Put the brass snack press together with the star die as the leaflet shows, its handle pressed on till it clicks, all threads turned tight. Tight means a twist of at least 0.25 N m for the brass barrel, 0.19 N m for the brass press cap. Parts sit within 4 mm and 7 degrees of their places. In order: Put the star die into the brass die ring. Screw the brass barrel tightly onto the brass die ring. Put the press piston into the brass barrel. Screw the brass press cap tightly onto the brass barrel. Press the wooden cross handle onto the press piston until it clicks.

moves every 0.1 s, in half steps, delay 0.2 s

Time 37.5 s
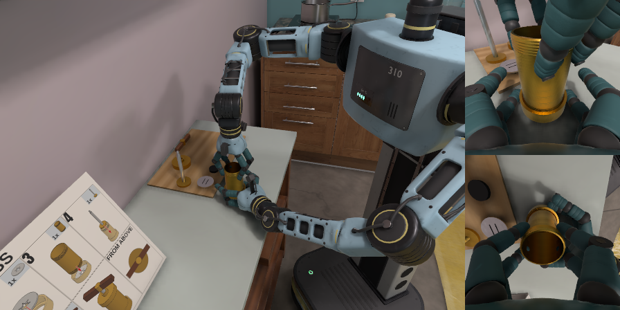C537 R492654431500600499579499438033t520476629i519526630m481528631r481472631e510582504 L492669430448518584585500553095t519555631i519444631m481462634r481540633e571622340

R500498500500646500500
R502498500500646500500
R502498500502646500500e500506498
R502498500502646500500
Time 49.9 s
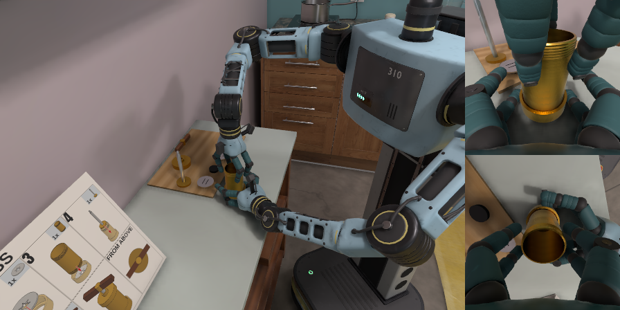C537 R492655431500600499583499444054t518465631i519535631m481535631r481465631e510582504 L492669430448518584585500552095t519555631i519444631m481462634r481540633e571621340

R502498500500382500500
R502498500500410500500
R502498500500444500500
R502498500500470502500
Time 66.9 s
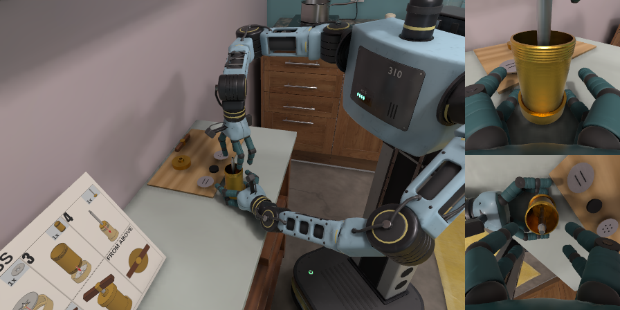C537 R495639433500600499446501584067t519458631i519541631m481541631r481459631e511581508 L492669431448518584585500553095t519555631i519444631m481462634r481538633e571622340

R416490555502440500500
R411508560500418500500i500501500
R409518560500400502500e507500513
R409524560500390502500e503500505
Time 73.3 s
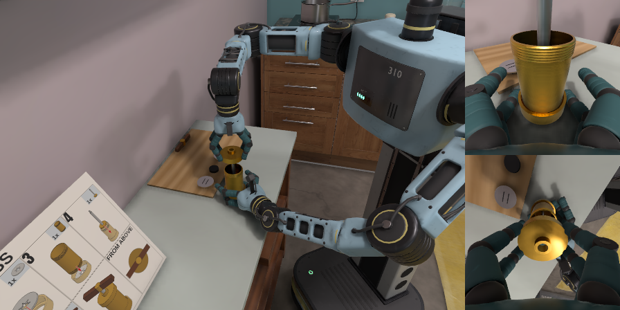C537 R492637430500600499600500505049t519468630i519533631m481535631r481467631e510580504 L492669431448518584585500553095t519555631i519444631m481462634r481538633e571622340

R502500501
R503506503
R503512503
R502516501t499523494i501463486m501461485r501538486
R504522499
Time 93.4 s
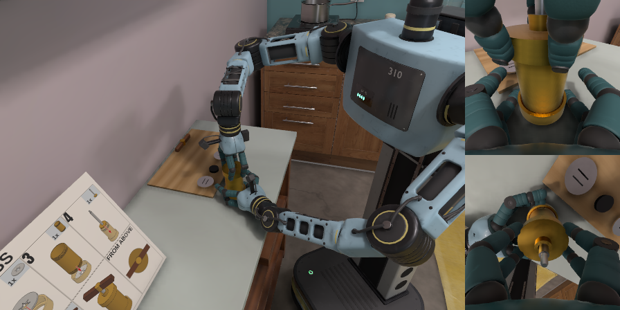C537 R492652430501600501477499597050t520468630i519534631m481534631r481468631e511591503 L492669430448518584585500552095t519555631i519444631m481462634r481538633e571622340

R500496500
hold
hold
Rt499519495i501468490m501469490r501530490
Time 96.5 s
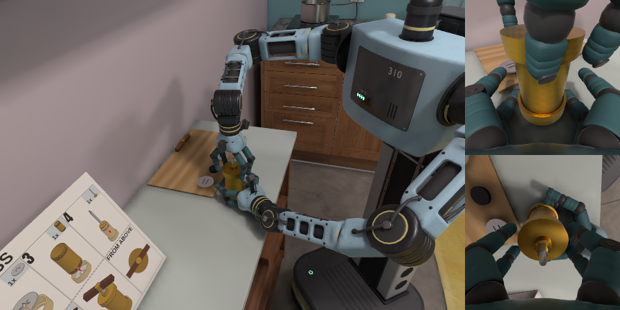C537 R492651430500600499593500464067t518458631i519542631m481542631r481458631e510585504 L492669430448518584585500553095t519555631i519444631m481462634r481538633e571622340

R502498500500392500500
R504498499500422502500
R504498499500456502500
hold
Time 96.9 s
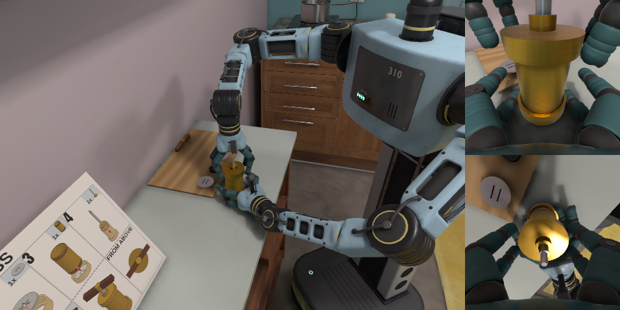C537 R492651430501600500595500530067t518458631i519542631m481542631r481458631e510584503 L492669430448518584585500553095t519555631i519444631m481462634r481538633e571622340

hold
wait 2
Rt500507500i500494500m500494500r500506500
R501500498t500504500
R501500498500502500500t500517498i500475496m500475496r500525496
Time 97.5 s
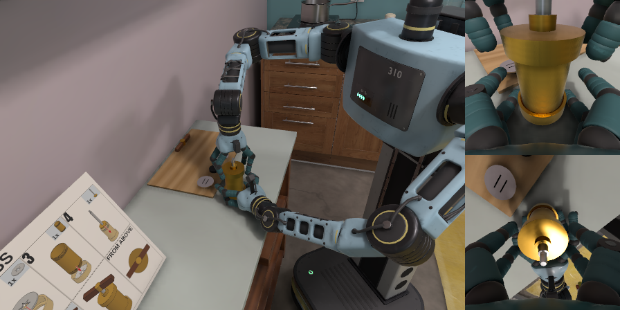C537 R492651430500600500592500538067t518459631i519542631m481542631r481458631e510584503 L492669430448518584585500553095t519555631i519444631m481462634r481538633e571622340

R501498498500504500500t500505500i500495500m500495500r500505500
R501498498500518500500t500504500i500493500m500494500r500505500
R501498498500536500500t500519497i500470493m500471493r500528493
R502498500500570500500t500533489i500451478m500451478r500547479
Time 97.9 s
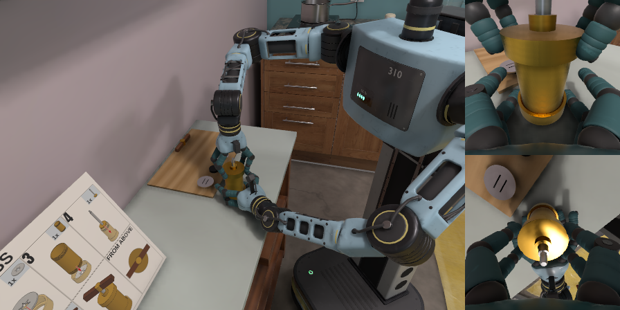C537 R492651430500600500593500537055t519465631i519536631m481536631r481466631e510584503 L492669430448518584585500553095t519555631i519444631m481462634r481538633e571622340

R502498500500602500500t500538484i500445469m500445469r500553470
R502498500500626500500e500502498
R502498500500640500500t499535485i500446470m500447470r500551471
R503498497500646500500t499534487i500447472m500448472r500550473
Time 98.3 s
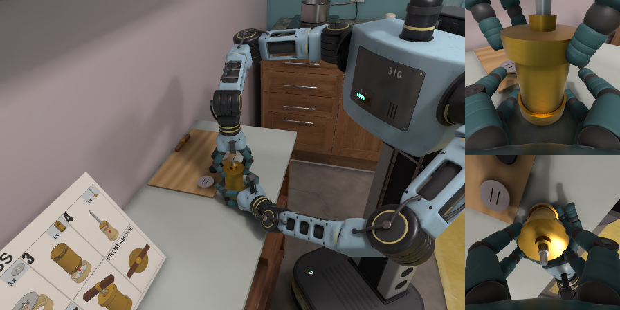C537 R492651430500600499599500486050t520468630i519534631m481533631r481469631e510585503 L492669430448518584585500553095t519555631i519444631m481462634r481538633e571622340

R503498497500648500500t498533487i500448473m500449473r500549473
R503498497500650500500t498532488i500449474m500450474r500548475e499504496
R503498497500650500500
R501498498500650500500
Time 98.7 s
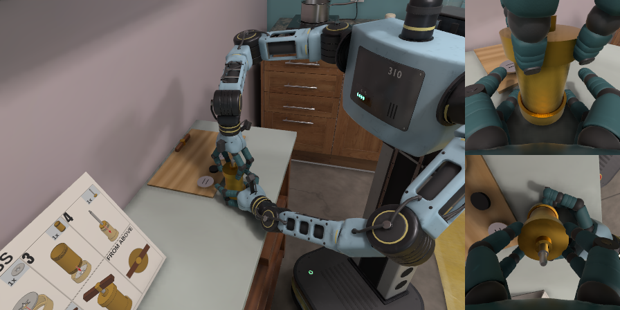C537 R492652430500600499564500423050t520468630i519534631m481534631r481469631e510586504 L492669430448518584585500553095t519555631i519444631m481462634r481538633e571622340

R501498498500648500500
R501500498500648500500t499533487i500448473m500449473r500549474e499506496
R501500498500650500500
R501502498500650500500
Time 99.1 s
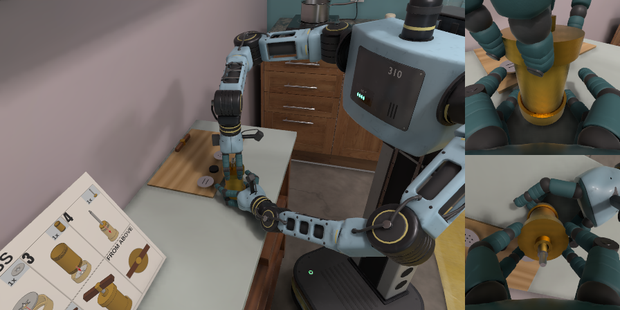C537 R492652430500600500483500402050t520468630i519534631m481533631r481468631e510587503 L492669430448518584585500552095t519555631i519444631m481462634r481538633e571622340

R501504496500650500500
R501506496500650500500e500506498
R501506498498648500500
R500506498498644500500
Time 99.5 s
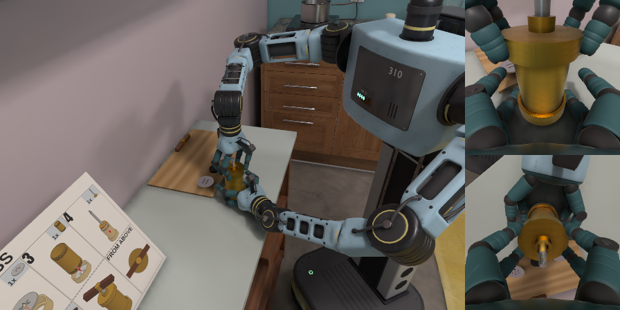C537 R492652430500600501414500450050t520468630i519534631m481533631r481468631e510588503 L492669430448518584585500552095t519555631i519444631m481462634r481537633e571622340

R500506498500638500500i501448473m501449473r501550473
R500506498500620500500
R500506498500604500500
R500506498500590500500
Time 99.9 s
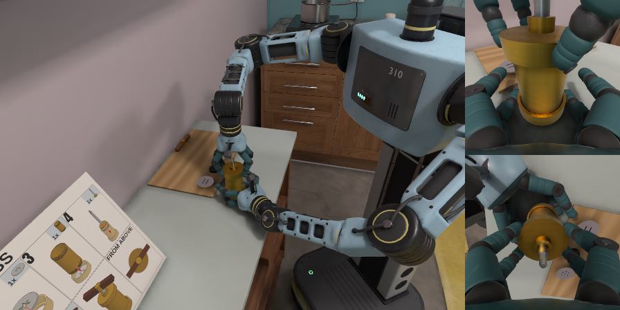C537 R492652430500600501407500537050t520468630i519534631m481533631r481468631e510589503 L492669430448518584585500552095t519555631i519444631m481461634r481537633e571622340

R500506498500584500500e499502496
R498506499500572500500
R498506500500558500500
R498506500500538500500i501449473m501449473r501549473
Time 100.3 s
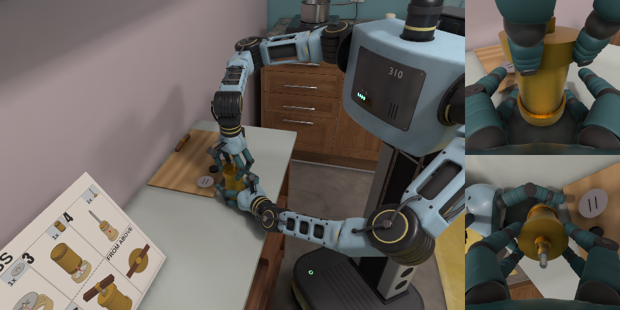C537 R492652429501600501432500573050t520468630i519534631m481533631r481468631e510590503 L492669430449518584585500552095t519555631i519444631m481461634r481537633e571622340

hold
Ri501449473m501449473r501550473
R501506504t498534487i501448473m501449472r501550472 Lr500484498
Ri501448472m501448472r501551472
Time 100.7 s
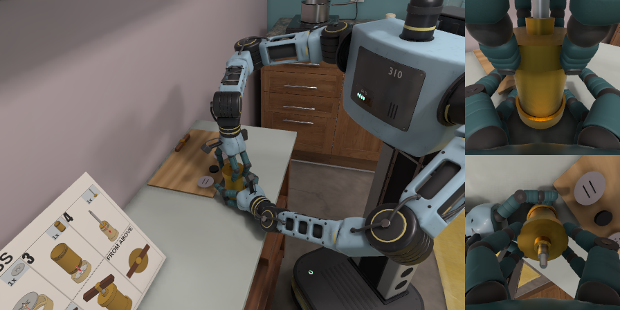C537 R492652429501600500447500585050t520468630i519534631m481533631r481468631e510590503 L492669431449517584586500552095t519555631i519444631m481460634r481536633e571622341

Ri501448472m501448472r501551472
R501504504t500519496i501470491m501470491r501529491
R501500504t501500500i500501500m500499500r500500499
Rt500498500i500502500m500502500r500498500
Rt500497500i500504500m500504500r500497500
Rt499494500i500508500m500508500r500493500
Rt499494500i500508500r500493500
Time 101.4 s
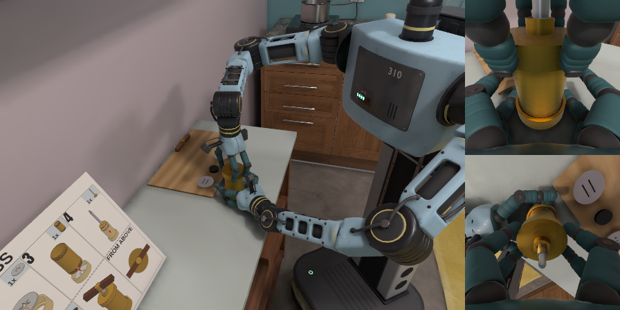C537 R492652429501600500448500586056t520464630i519536631m481535631r481464631e510590503 L492669431449517584586500552095t519555631i519444631m481461634r481536633e571622340

Rt499495501i500504500m500504500r500494500
R502498500t499498501r500497500
Rt500500501i500499500r500500501
Rt500501500r500501500
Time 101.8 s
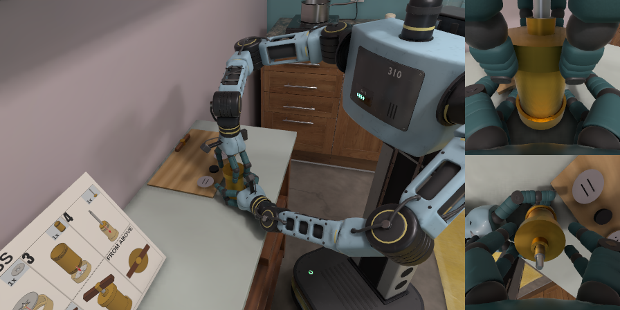C537 R492652429501600500449500586069t519457631i519542631m481541631r481457631e510590503 L492669431448518584585500552095t519555631i519444631m481461634r481536633e571622340

R502496500t500494500i500506500m500507500r500495500
R502488500t500491500i500509500m500510500r500492500
R502472500
R502446501
R499420506500498502500
R486406528500492502500
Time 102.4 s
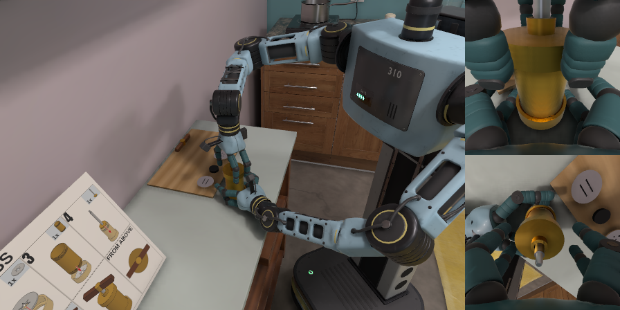C537 R492649430501600500449500586084t519449631i519550631m481550631r481451631e510589503 L492669431448518584585500552095t519555631i519444631m481461634r481536633e571622340

R468406555500486500500r500499500
R448440586500480500500
R435482608500472500500
R429522619500466500500
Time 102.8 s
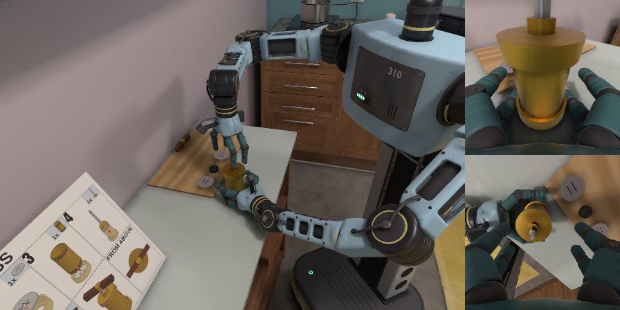C537 R488635435500600500445500583086t519449631i519551631m481551631r481449631e512584509 L492669430448517584585500552095t519555631i519444631m481461634r481536633e571622340

R428542622502464500500e538496555
R428552622502462500500
R427554620500462502500
R429554619500462502500
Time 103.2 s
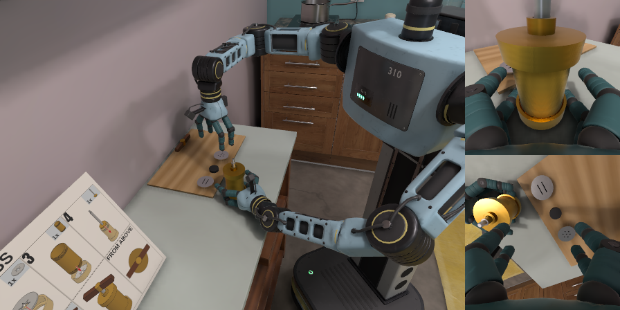C537 R476638455501600499430501571086t519449631i519551631m481551631r481449631e519583519 L492669431448518584585500552095t519555631i519444631m481461634r481536633e571622340

R430556621500462502500
R429556619500462502500
R431558617500462502500
R438556605501466504500
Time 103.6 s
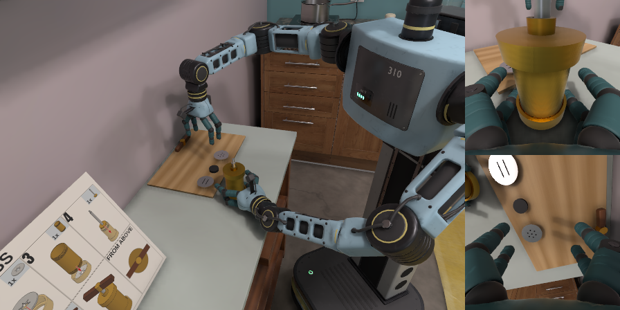C537 R464647475501600499416502554086t519449631i519551631m481551631r481449631e523584523 L492669431448518584585500552095t519555631i519444631m481461634r481536633e571622340

R449554588501470504500
R467546561503478503500
R480534536502484501500
R493520514
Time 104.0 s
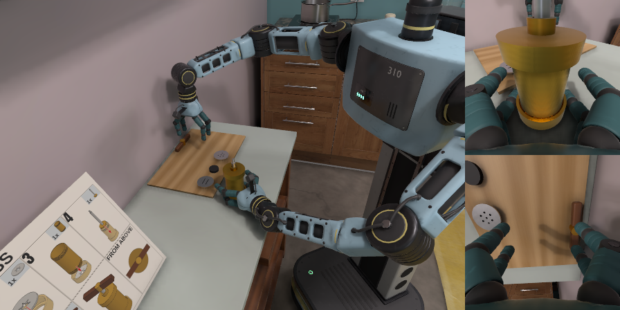C537 R453657492501600499407501537086t519449631i519551631m481551631r481449631e522587522 L492669431448518584585500553095t519555631i519444631m481461634r481536633e571622340

R499508504500496502500
R502502500
hold
hold
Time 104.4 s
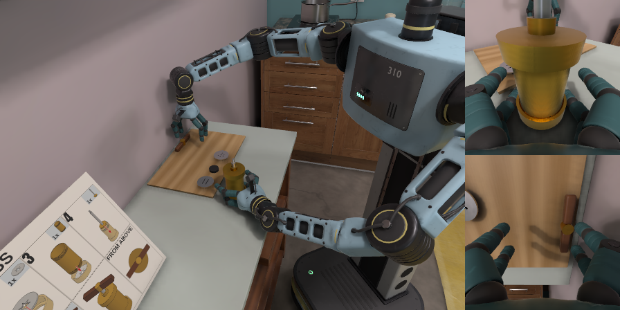C537 R451661495501600499405501532086t519449631i519551631m481551631r481449631e522588522 L492669430448518584585500552095t519555631i519444631m481461634r481536633e571622340

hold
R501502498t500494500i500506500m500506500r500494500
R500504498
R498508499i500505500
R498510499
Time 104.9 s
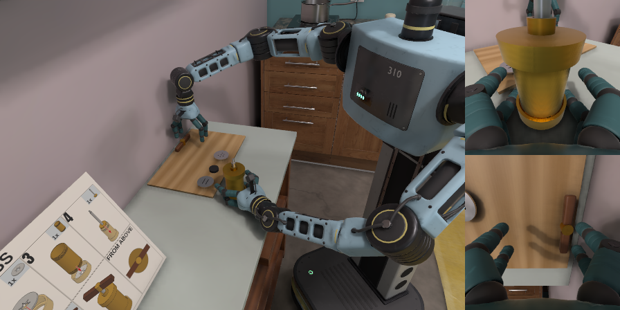C537 R451661495500600499405500532094t519444631i519554631m481555631r481445631e521588521 L492669431448518584585500552095t519555631i519444631m481461634r481536633e571622340

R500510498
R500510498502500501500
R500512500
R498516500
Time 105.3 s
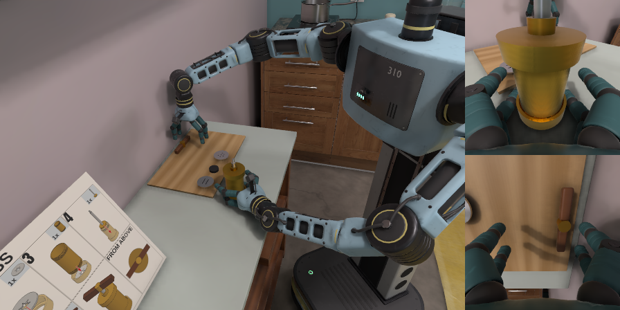C537 R450663495500600500405500532097t519443631i519557631m481556631r481444631e521589520 L492669431448518584585500552095t519555631i519444631m481461634r481536633e571622340

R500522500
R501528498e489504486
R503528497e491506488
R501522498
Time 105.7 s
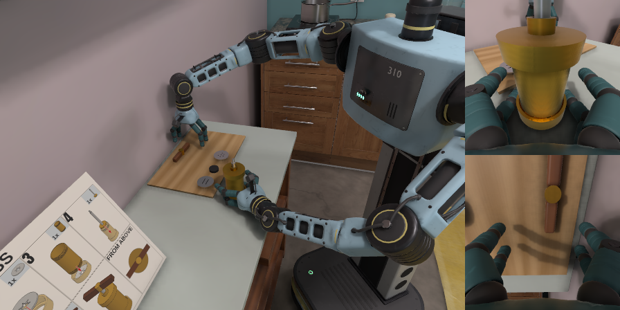C537 R450667495500600500405500532097t519443631i519557631m481556631r481444631e520590519 L492669431448518584585500552095t519555631i519444631m481461634r481536633e571622340

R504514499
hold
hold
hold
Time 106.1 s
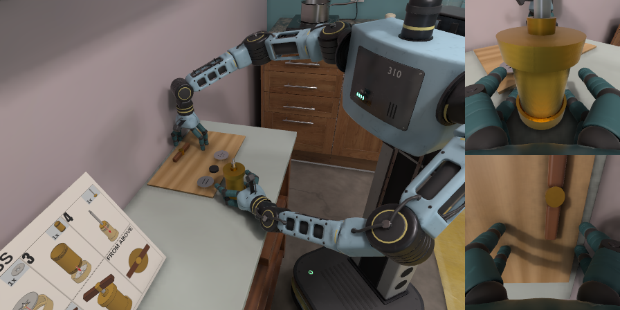C537 R450671495500600500405500532097t519443631i519557631m481556631r481444631e519591518 L492669431448518584585500552095t519555631i519444631m481461634r481536633e571622340

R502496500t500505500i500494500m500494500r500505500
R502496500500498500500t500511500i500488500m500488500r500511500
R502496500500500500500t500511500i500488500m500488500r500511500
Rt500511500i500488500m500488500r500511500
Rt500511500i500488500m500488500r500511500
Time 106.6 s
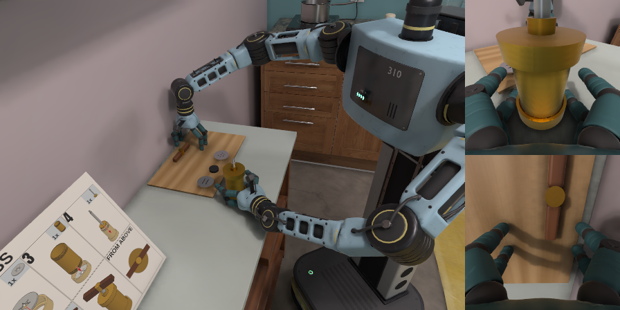C537 R450671495500600500405500531079t519452631i519547631m481547631r481452631e519591518 L492669431448518584585500552095t519555631i519444631m481461634r481536633e571622340

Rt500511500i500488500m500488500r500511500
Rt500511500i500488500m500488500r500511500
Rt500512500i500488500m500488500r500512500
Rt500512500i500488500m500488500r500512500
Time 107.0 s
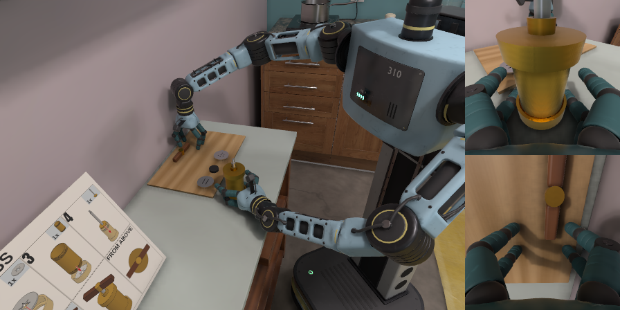C537 R450670495500600500405500532052t519466631i519534631m481534631r481464631e519591518 L492669431448518584585500552095t519555631i519444631m481461634r481536633e571622340

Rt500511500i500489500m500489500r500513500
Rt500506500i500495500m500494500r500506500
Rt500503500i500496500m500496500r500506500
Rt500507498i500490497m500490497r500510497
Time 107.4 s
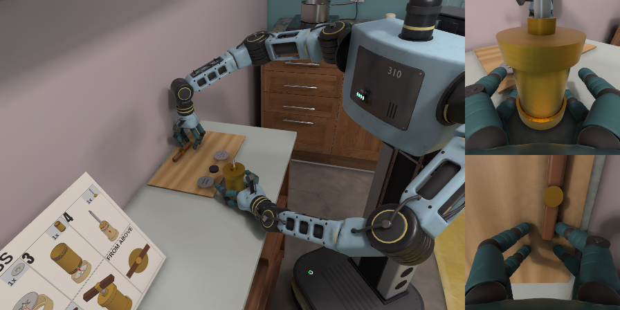C537 R450670495500600500405500532026t519479631i519522631m481521631r481478632e519591518 L492669431448518584585500552095t519555631i519444631m481461634r481536633e571622340

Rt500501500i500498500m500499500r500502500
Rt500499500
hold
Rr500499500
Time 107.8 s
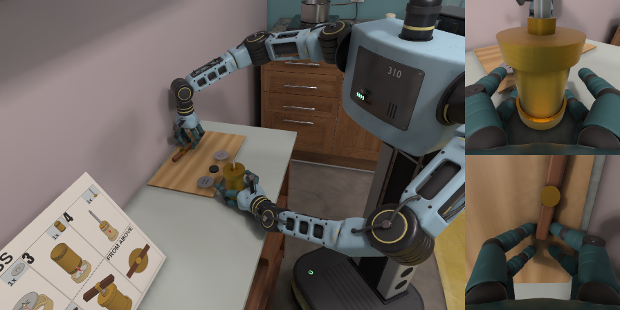C537 R450670495500600500405500532020t519482631i519518631m481518631r481482631e519591518 L492669431448518584585500552095t519555631i519444631m481461634r481536633e571622340

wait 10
R503490497t500489500i500512500m500512500r500488500
R503482495
R499472488500504500500t500491500
R495470479
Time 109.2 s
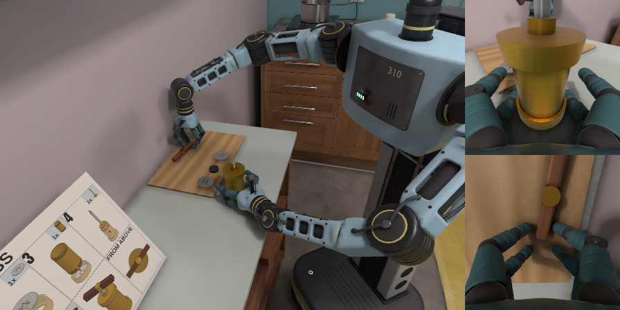C537 R450669495500600500405500532039t519472631i519527631m481527631r481473631e519591518 L492669431448518584585500552095t519555631i519444631m481461634r481536633e571622340

R492474465500506500500
R487484454500506500500
R485492446500508500500
R485500446500508500500
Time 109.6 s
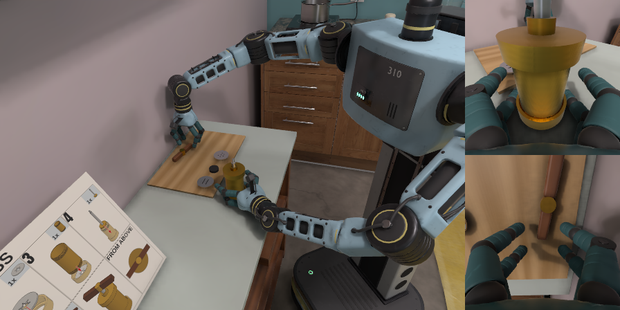C537 R448666490500600500406500535046t519469631i519531631m481531631r481469631e518590516 L492669431448518584585500552095t519555631i519444631m481461634r481536633e571622340

R487512452
R491522461500506502500
R495526477
R499522488499504502500
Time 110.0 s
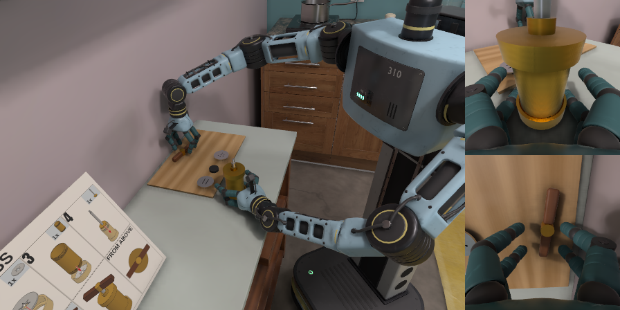C537 R445667482500600500408500538046t519469631i519531631m481531631r481469631e514592510 L492669430448518584585500552095t519555631i519444631m481462634r481536633e571622340

hold
R503504497
R503500497500500500500
hold
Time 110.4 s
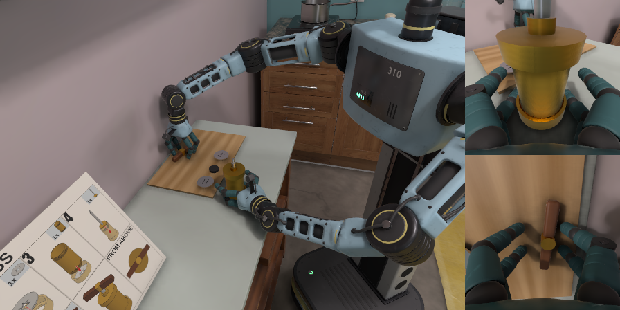C537 R445670481500600500408500540046t519469631i519531631m481531631r481469631e514593508 L492669431448518584585500552095t519555631i519444631m481461634r481536633e571622340

hold
hold
Rt500505500i500495500m500495500r500505500
hold
Rt500505500i500495500m500495500r500505500
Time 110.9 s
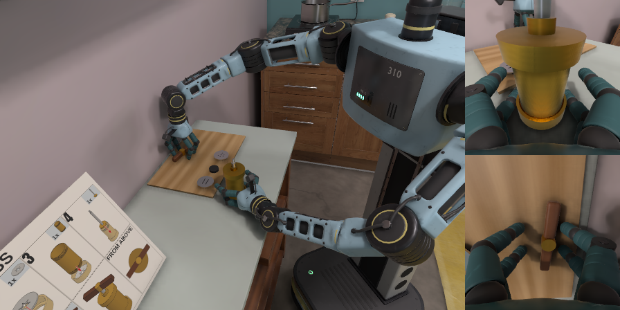C537 R445671481500600500408500540046t519469631i519531631m481531631r481469631e514593508 L492669431448518584585500552095t519555631i519444631m481461634r481536633e571622340

Rt500505500i500495500m500494500r500505500
Rt500505500i500495500m500494500r500505500
Rt500505500i500494500m500494500r500505500
Rt500505500i500494500m500494500r500505500
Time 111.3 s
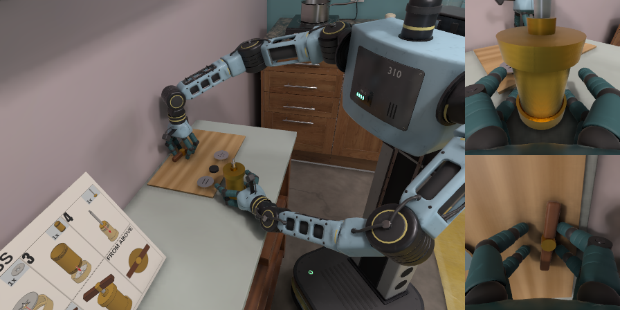C537 R445671481500600500408500540033t519476631i519525631m481525631r481475631e514593508 L492669431448518584585500552095t519555631i519444631m481462634r481536633e571622340

Rt500505500i500494500m500494500r500505500
Rt500505500i500494500m500494500r500505500
Rt500505500i500494500m500494500r500505500
Rt500505500i500494500m500494500r500505500
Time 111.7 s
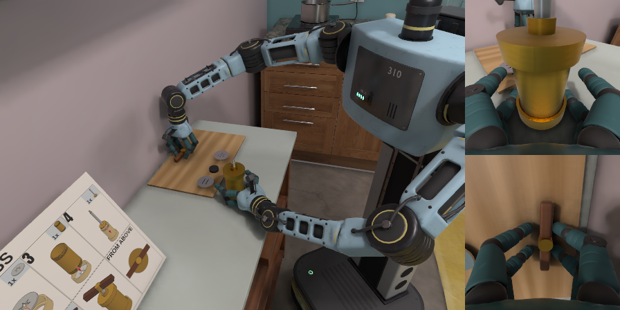C537 R445671481500600500408500540020t519482631i519519631m481518631r481481631e514593508 L492669431448518584585500552095t519555631i519444631m481462634r481536633e571622340

Rt500505500i500494500m500494500r500505500
Rt500502499i500498499m500498499r500501499
Rt500514493i500478489m500478489r500521490
Rt500526484i500461473m500462473r500537475
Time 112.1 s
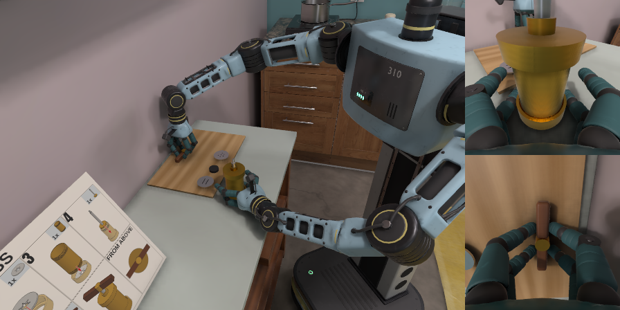C537 R445670481500600500408500540013t519486631i519515632m481514632r481485631e514593508 L492669431448518584585500552095t519555631i519444631m481462634r481536633e571622340

Rt500533477i500453460m500454460r500545462
R504492499i500454459r500545462
R504482499t500531479m500454460r500544463
R510466491i500453459m500454459
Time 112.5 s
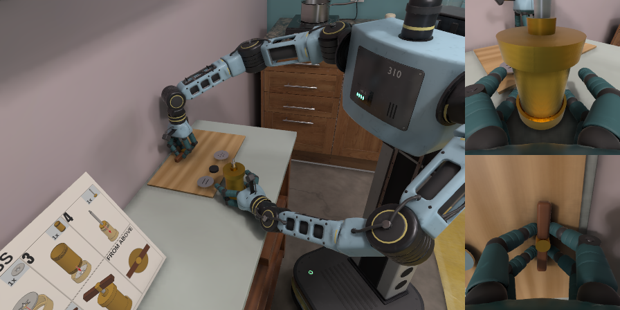C537 R445670481500600500408500540009t519489630i519513631m481512631r481487630e514593508 L492669431448518584585500552095t519555631i519444631m481462634r481536633e571622340

R525448476500502500500
R545436455500506500500
R566430431500510500500e508470527
R584430412500512500500
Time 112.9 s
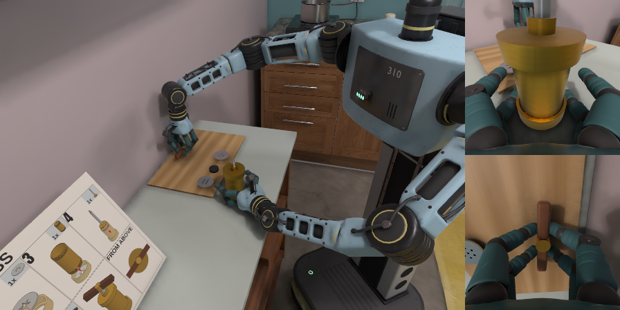C537 R448664478500600500409500541009t519489630i519513631m481512631r481487630e515591512 L492669431448518584585500552095t519555631i519444631m481462634r481536633e571622340

R594430402500516498500
R599432397500518498500
R599434397500518498500
R599434395500518498500
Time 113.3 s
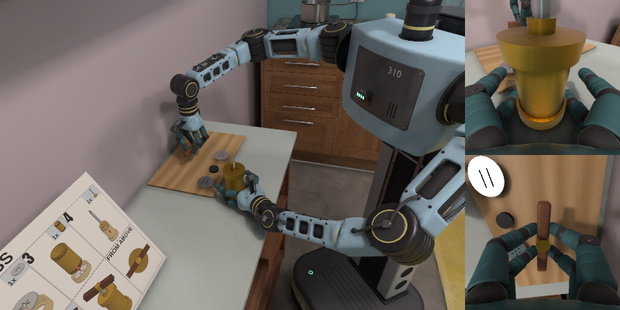C537 R462652462499600500412499548009t519489630i519513631m481512631r481487630e517586516 L492669431448517584585500552095t519555631i519444631m481462634r481536633e571622340

R601434394500518498500
R601436394500518498500e474486461
R599438397500518498500
R591448405500516498500
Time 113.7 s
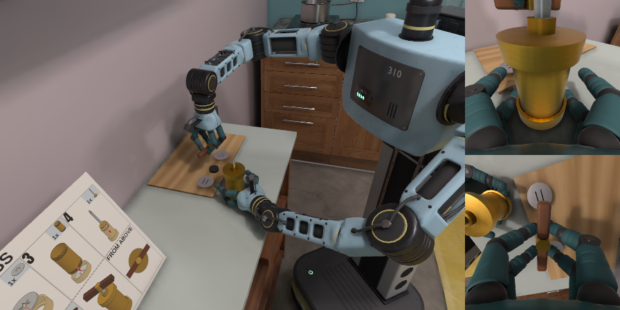C537 R477642445499600500418499557009t519489630i519513631m481512631r481487630e515585513 L492669431448517584585500552095t519555631i519444631m481462634r481536633e571622340

R579462418500512498500
R560482439
R538502462
R520512481
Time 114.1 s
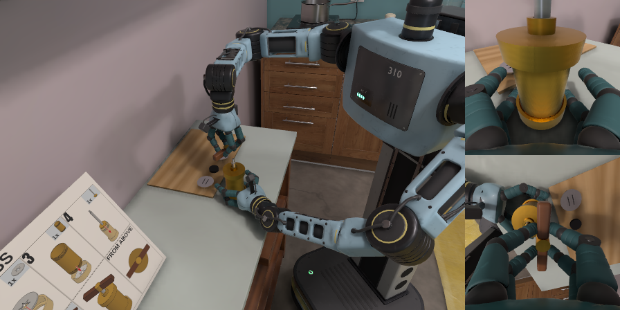C537 R490635431499600500422500563009t519489630i519513631m481512631r481487630e510584505 L492669430448517584585500552095t519555631i519444631m481462634r481536633e571622340

hold
R505504497
hold
hold
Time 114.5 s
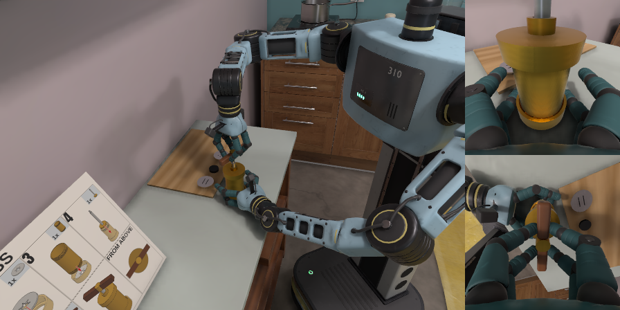C537 R493637429500600500423500563009t519489630i519513631m481512631r481487630e510585503 L492669431448518584585500552095t519555631i519444631m481462634r481536633e571622340

hold
R501504498502502500500
R499510496504502499500
R499516494
R501518496504500501500t500530480i500453458
R503518497
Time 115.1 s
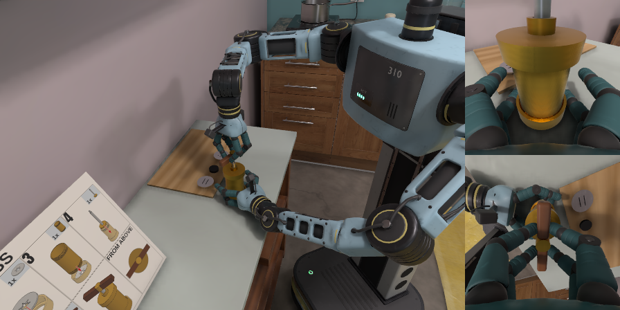C537 R492638428500600501423500564009t519489630i519513631m481512631r481487630e509585502 L492669431448518584585500552095t519555631i519444631m481462634r481536633e571622340

R504516499
R504512499
hold
hold
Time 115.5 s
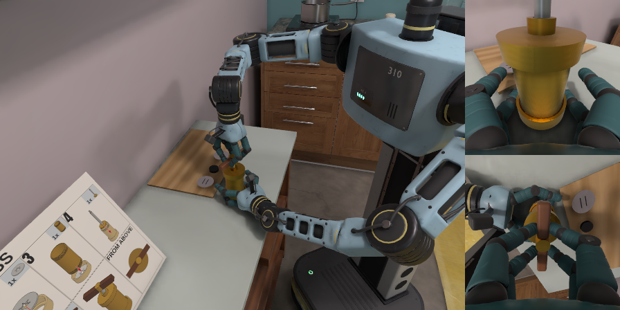C537 R492641428500600502423499564009t519489630i519513631m481512631r481487630e509586501 L492669431448518584585500552095t519555631i519444631m481462634r481536633e571622340

R502506500
R502510500
R504514499
R504520499
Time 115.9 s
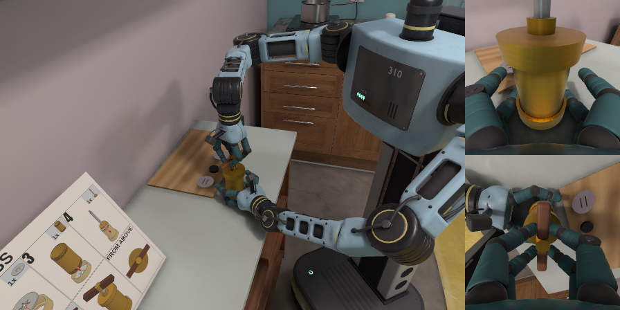C537 R492641428499600502423498564009t519489630i519513631m481512631r481487630e509586501 L492669431448518584585500552095t519555631i519444631m481461634r481536633e571622340

R502524500
R502526500t500531479i500454460m500455460
hold
R502524500500498498500
